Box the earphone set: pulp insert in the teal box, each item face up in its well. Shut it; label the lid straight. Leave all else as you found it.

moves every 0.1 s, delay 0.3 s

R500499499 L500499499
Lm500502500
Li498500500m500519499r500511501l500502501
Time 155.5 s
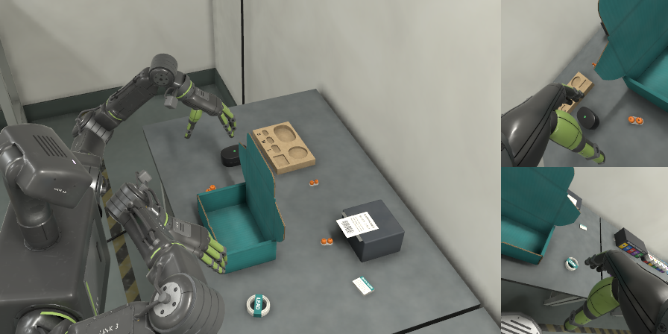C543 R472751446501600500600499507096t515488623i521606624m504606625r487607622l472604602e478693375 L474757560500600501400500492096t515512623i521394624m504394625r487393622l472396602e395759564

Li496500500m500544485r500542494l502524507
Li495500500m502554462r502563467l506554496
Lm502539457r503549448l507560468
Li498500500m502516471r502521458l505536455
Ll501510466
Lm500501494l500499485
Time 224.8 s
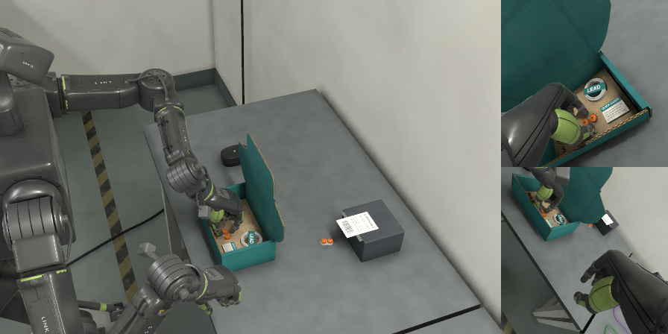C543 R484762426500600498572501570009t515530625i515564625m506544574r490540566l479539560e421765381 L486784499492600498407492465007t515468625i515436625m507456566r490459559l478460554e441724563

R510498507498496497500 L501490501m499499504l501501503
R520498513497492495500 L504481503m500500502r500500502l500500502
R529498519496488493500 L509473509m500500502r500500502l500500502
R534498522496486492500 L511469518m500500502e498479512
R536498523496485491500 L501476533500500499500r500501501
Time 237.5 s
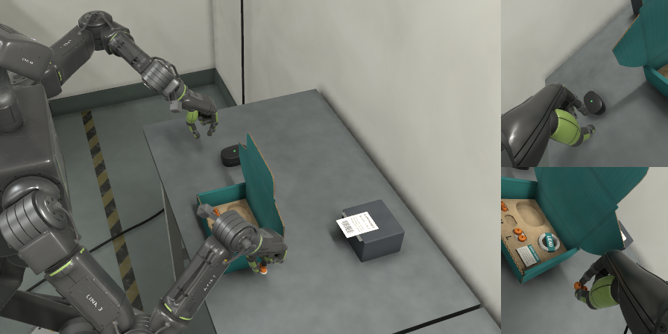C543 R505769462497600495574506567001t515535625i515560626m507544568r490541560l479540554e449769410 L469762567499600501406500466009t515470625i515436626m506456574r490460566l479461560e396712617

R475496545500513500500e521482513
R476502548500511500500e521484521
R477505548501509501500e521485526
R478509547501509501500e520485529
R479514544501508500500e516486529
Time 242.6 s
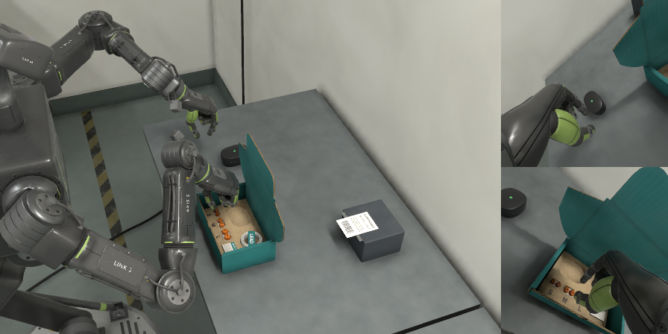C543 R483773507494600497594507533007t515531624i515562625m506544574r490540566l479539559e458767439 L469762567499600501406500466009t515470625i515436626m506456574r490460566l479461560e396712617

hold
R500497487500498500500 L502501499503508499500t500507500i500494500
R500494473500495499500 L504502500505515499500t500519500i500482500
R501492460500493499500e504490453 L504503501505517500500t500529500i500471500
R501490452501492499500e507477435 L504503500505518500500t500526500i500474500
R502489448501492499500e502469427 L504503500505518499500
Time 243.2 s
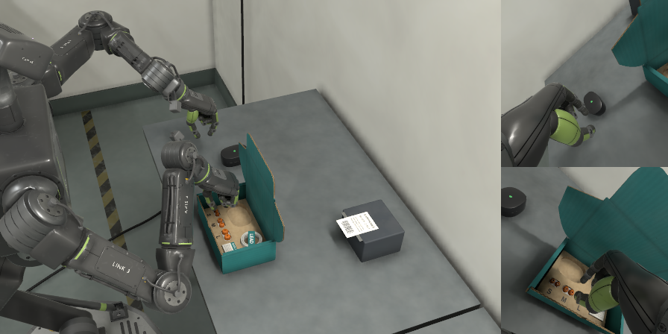C543 R484772505494600497594507534007t515531624i515562625m506544574r490540566l479539559e456770439 L470762567500600502404501471012t515472625i515435626m506456574r490460566l479461560e395712617

R501490448500493500500e491473433 L504503501505518499500
R501490449500494500500 L504503501505518499500
R500491450501495500500 L504503502505517499500
R500492449501496500500 L503503502505517499500
R500493450500496500500e463477450 L503503502505517499500
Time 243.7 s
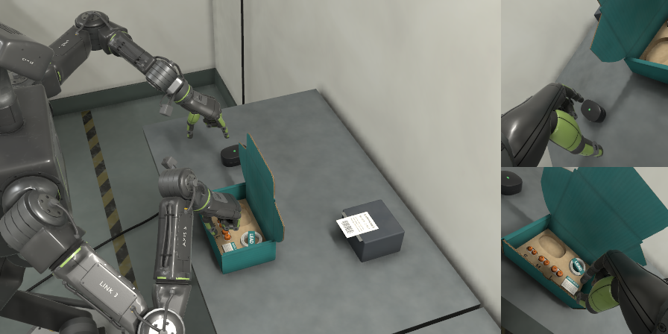C543 R485767480497600497588505546007t515531624i515562625m506544574r490540566l479539559e456759406 L473764568502599512400502505060t515504625i515402626m506456574r490460566l479461560e392713618

R499495454500495499500e461477457 L503503502505516499500
R498496459500494499500e461477464 L503502502504514499500
R498495462500493499500e464494478 L502502501503513499500
R498495462501492499500e466519494 L502502502503514498500
R498498460501491499500e469528502 L502503502503514497500
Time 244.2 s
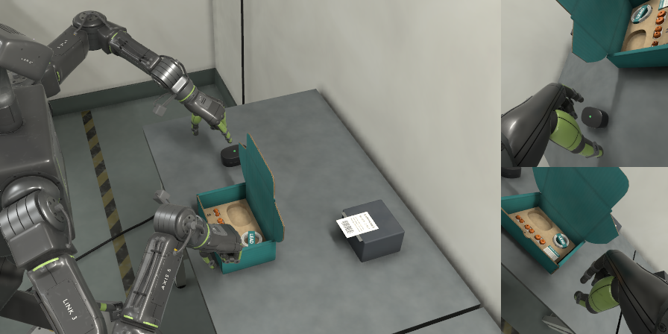C543 R485764453498600497584503555007t515531624i515562625m506544574r490540566l479539559e437747378 L475767570509598520407501537060t515504625i515402626m506456574r490460566l479461560e391713619

R498498462500492499500 L502502502503515496500
R497498468500493499500 L502503502503517496500
R498498481 L503503503503517496500
R499499493 L503503503503517495500
R499499499499500500500 L503503503503518495500
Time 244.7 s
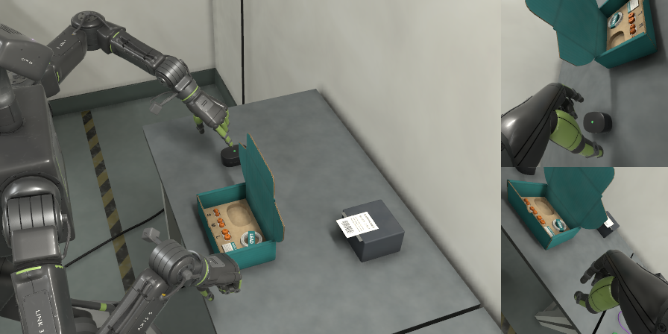C543 R484762432500600499574501567007t515531624i515562625m506544574r490540566l479539559e419753373 L477768570518596522420501560060t515504625i515402626m506456574r490460566l479461560e389714619

L503503504503518496500
L503503504503518496500
L502503503503518495500e500504500
L502504502503518495500
L503504503503518495500
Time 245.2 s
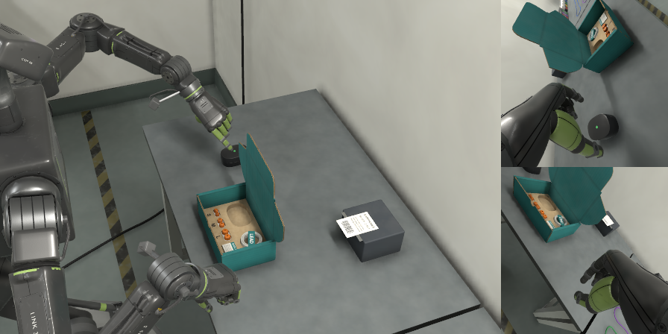C543 R484762427500600499571501570007t515531624i515562625m506544574r490540566l479539559e417755374 L480770572532593519445502583060t515504625i515402626m506456574r490460566l479461560e388715620

L504503504503518495500
L504503504502518495500
L503504504501518495500
L503504504500518495500
L503503504499518494500
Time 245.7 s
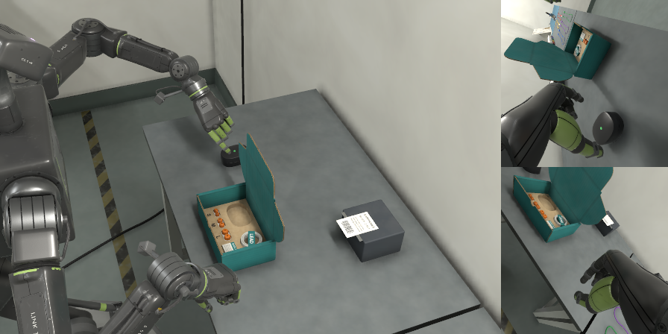C543 R484762427500600498571501570007t515531624i515562625m506544574r490540566l479539559e417755374 L482772573545589510476501597060t515504625i515402626m506456574r490460566l479461560e389719619

L504503504499517494500e508507496
L504504505499517495500
L504503504499518495500
L504504504499518494500
L504504504499518494500
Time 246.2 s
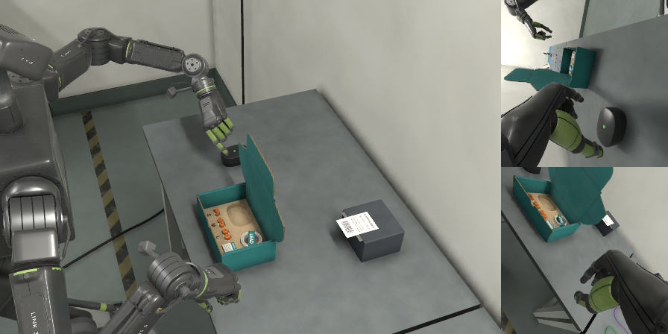C543 R484762427500600498571501570007t515531624i515562625m506544574r490540566l479539559e417755374 L485775575555583490513503599060t515504625i515402626m506456574r490460566l479461560e394726617

L504504504499518495500
L504504504499517495500
L504508504500515495500
L503512503500512496500
L501509501500507498500
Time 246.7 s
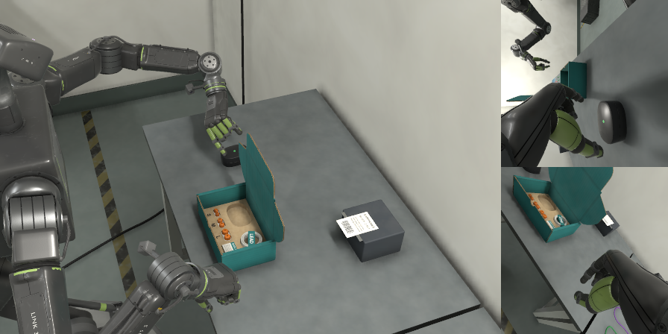C543 R484762427500600498571501570007t515531624i515562625m506544574r490540566l479539559e417755374 L487777576556578471544503590060t515504625i515402626m506456574r490460566l479461560e401730613

hold
hold
hold
hold
R500499501
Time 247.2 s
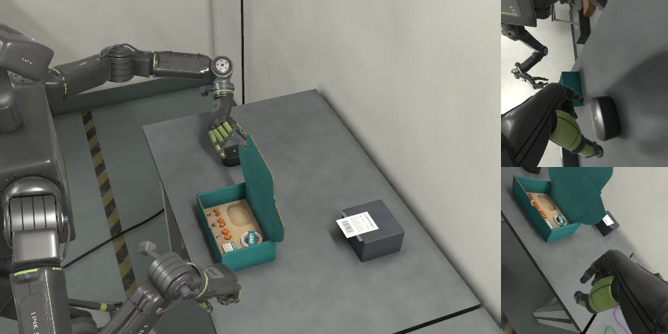C543 R484762427500600498571501570007t515531624i515562625m506544574r490540566l479539559e417755374 L489781577554574460559500580060t515504625i515402626m506456574r490460566l479461560e408733608

R499499501
R499499501
hold
hold
L499507500
L499515500e503503497
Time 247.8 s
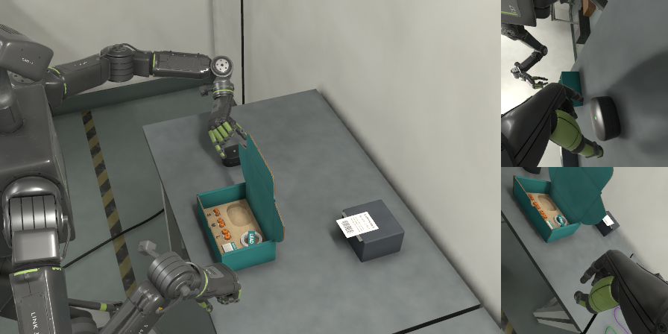C543 R484762428500600498571501570007t515531624i515562625m506544574r490540566l479539559e417754374 L489781577554574460559500581060t515504625i515402626m506456574r490460566l479461560e408733608

L500516500
L500511501
L498507500
hold
hold
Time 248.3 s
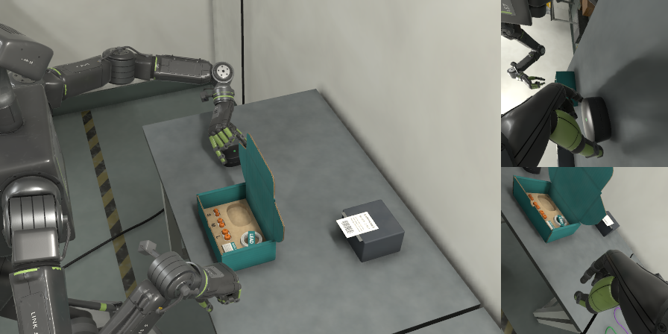C543 R484762428500600498571501570007t515531624i515562625m506544574r490540566l479539559e417754374 L489787577554574460559500581060t515504625i515402626m506456574r490460566l479461560e409734607

hold
Lt500496500i500504500
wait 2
Lt500497500i500503500
Li500503500
Lt500500499i500499500
Lt500497500i500502500m500500499l500500499
Lt500493501i500507501m500500497r500500497l500500497
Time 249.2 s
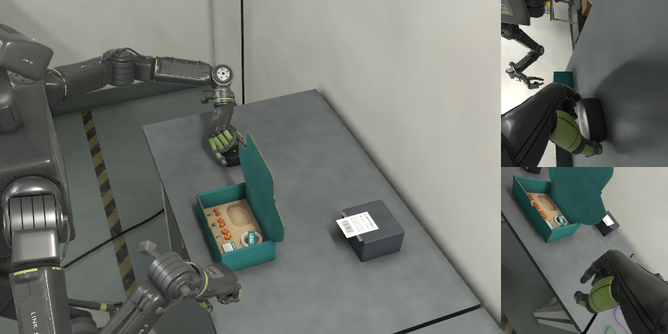C543 R484762428500600498571501570007t515531624i515562625m506544574r490540566l479539559e417754374 L489788577554574460559500581053t515500625i515407626m506456574r490460566l479461560e409735606

L498492501500498500500t500492501i500508501l501500497
L495479501500496500500t500491500i500509500m500500497r500500497
L489473502500491500500t500491500i500508500m500500497r500500497l501499498
L481477504500486500500m500500497l500500498
L477481504500483499500m500500497r500500497l500500498
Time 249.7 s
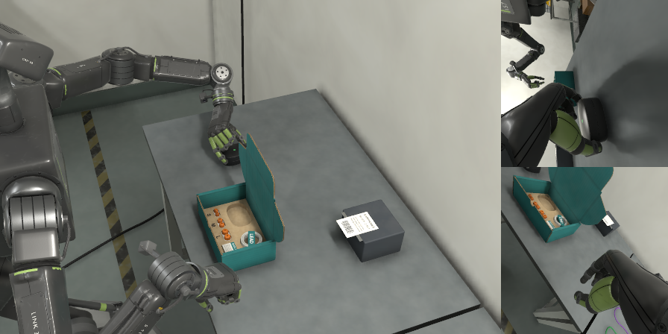C543 R484762428500600498571501570007t515531624i515562625m506544574r490540566l479539559e417754374 L489786577555574461557500582052t515499625i515409626m506456572r490460563l479461557e408735607

L477482503499482499500m500500497r500500497l500500498
L480483498499482500500e463486515
L484483491500482500500m500500497r499499498l500499498
L490482479500482500500
L497482467499482500500
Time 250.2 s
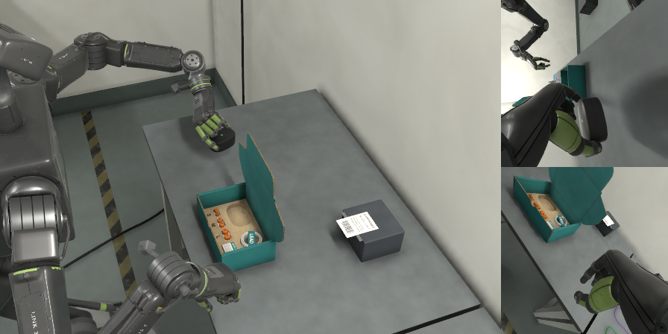C543 R484762428500600498571501570007t515531624i515562625m506544574r490540566l479539559e417754374 L479775579564574479531500595051t515499624i515409625m506456567r491460559l479460554e388730618

L501482460499483500500m500499498r500499499l500499499
L503484460500485500500
L504485460500487500500
R499499500 L504486460499488500500r500499499
L504486461499487500500e528504491
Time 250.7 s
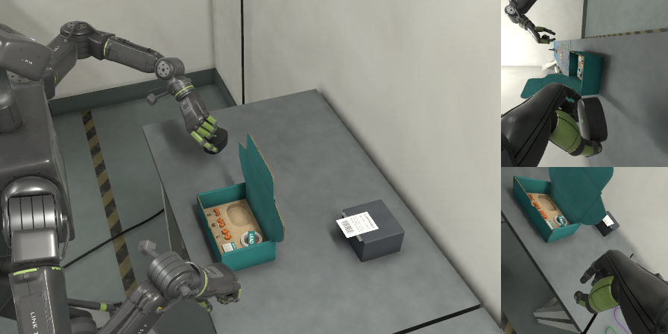C543 R484762428500600498571501570007t515531624i515562625m506544574r490540566l479539559e417754374 L477765563567574504496499600051t515498624i515409625m506455563r490459557l478459552e381721621

L505486460500486500500e535515486
L507485456500484500500e545516479
L508484453500482500500
L510490455500481499500
L512499459499481499500
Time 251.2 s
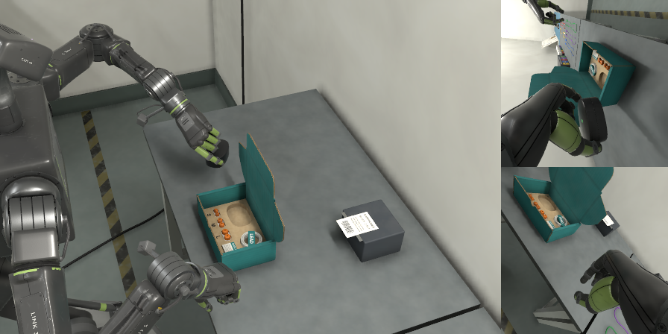C543 R483762428500600498571501570007t515531624i515562625m506544574r490540566l479539559e417754374 L480759543565574519473499596052t515498624i515409625m506455563r490458556l478458551e394722617

L515514466499481500500
L517527473500481500500
L519536479500481499500
L519540483500483499500e519523461
L513538489500489500500
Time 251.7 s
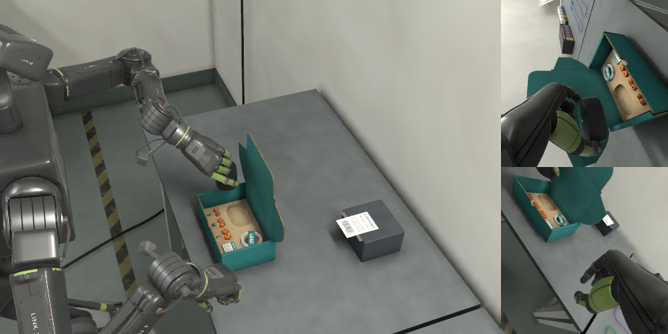C543 R484762427500600498571501570007t515531624i515562625m506544574r490540566l479539559e417754374 L487760522554574540441500581052t515498624i515409625m506455563r490458556l478458551e422729597

L506530495501494500500
L501517500
L500505501
hold
hold
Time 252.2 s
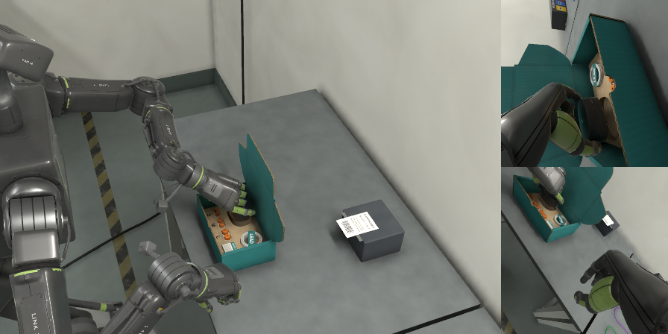C543 R484762428500600498571501570007t515531624i515562625m506544574r490540566l479539559e417754373 L494778515544573552424499565052t515498624i515409625m506455563r490458556l478458551e431740579

L498502501501500499500
L497506502502499498500
L497507501501499498500
L498505501
L499505501
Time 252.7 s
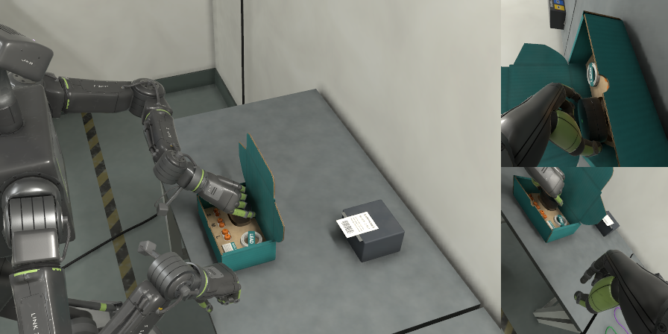C543 R484762428500600498571501570007t515531624i515562625m506544574r490540566l479539559e417754374 L494780515545572553424500565052t515498624i515409625m506455563r490458556l478458551e430742578

L499504501
L499504500
L499504500
L499502500
hold
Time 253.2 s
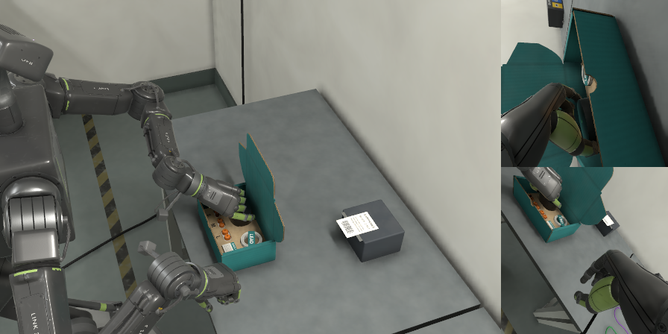C543 R484762428500600498571501570007t515531624i515562625m506544574r490540566l479539559e417754374 L494783516546571553424500565052t515499624i515409625m506455563r490458556l478458551e430744578

hold
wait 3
L499498502
hold
hold
L498499500
